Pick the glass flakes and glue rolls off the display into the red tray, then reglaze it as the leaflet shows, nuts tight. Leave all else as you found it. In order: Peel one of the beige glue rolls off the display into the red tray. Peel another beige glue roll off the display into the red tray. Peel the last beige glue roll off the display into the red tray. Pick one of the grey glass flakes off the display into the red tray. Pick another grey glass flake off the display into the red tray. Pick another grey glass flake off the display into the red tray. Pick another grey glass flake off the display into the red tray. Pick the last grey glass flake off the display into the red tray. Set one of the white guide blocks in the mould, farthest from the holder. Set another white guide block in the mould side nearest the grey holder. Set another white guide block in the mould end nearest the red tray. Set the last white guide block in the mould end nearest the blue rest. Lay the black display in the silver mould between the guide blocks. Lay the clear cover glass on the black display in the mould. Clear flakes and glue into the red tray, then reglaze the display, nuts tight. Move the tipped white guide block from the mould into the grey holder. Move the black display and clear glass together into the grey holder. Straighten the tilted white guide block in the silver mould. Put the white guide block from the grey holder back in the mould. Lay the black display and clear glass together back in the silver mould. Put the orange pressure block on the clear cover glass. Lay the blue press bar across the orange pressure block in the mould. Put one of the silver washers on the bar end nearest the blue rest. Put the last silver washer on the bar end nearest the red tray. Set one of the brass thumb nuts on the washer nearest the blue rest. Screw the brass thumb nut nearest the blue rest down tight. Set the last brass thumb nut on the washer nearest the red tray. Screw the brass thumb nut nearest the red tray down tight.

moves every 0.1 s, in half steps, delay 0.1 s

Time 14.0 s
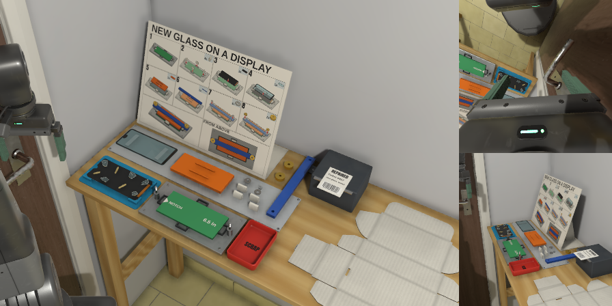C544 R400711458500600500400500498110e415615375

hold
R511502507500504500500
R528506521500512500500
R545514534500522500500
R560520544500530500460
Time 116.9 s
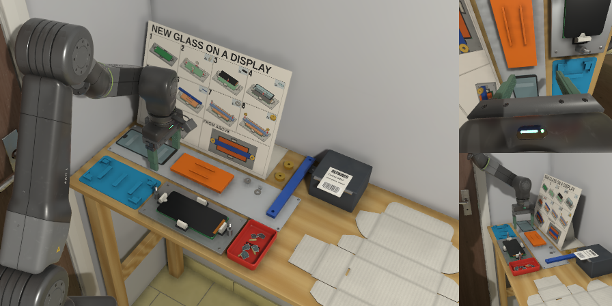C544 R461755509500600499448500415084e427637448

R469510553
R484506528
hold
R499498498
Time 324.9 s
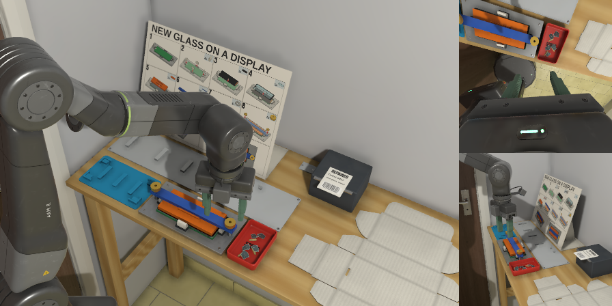C544 R501727434500600500598500480060e432618400

hold
hold
hold
hold
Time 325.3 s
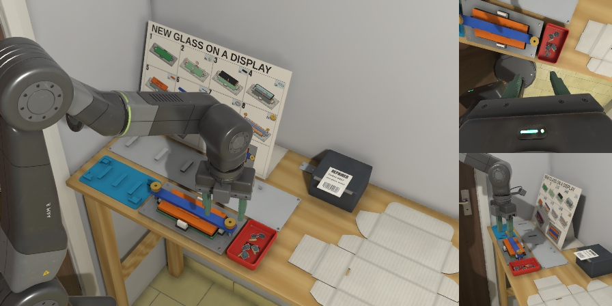C544 R501727434500600500598500480060e432618400

done
